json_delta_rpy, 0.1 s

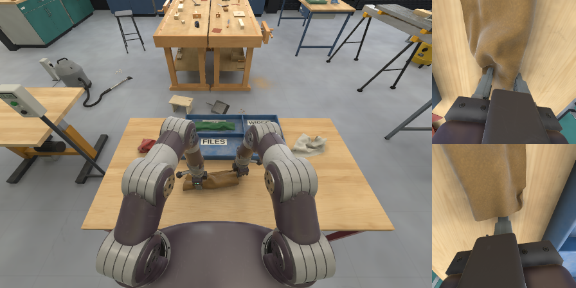R 472 -133 819, 1 0 -100, 98 21 0, 0. L 416 90 824, 0 0 -100, -100 0 0, 46. Base. Head 0 52. Camera 19 0 1687, 61 0 -79, 0 -100 0

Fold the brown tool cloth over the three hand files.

{"right": {"position": {"x": -0.4, "y": 1.9, "z": 0.0}, "grip": 0.02}}
